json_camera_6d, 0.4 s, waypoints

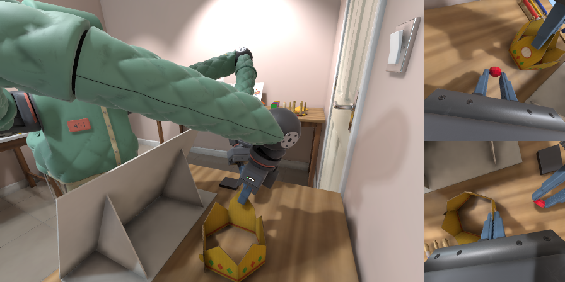R 81 148 493, -26 83 50, 49 -33 81, 1. L 126 140 609, 15 93 -35, -94 3 -33, 24. Base. Camera 423, -6 -94 -35
{"right": {"position": [0.081, 0.148, 0.493], "rotation": [-0.833, -0.450, 0.323, 0.491, -0.330, 0.806], "gripper": 0.001}, "left": {"position": [0.126, 0.140, 0.609], "rotation": [0.290, -0.378, -0.879, -0.945, 0.032, -0.326], "gripper": 0.024}, "base": [0.000, 0.000, 0.000]}

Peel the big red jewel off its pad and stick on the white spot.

{"right": {"position": [0.082, 0.148, 0.493], "rotation": [-0.833, -0.450, 0.323, 0.491, -0.330, 0.806], "gripper": 0.000}, "left": {"position": [0.124, 0.151, 0.584], "rotation": [0.049, -0.474, -0.879, -0.999, -0.009, -0.051], "gripper": 0.015}, "base": [0.000, 0.000, 0.000]}
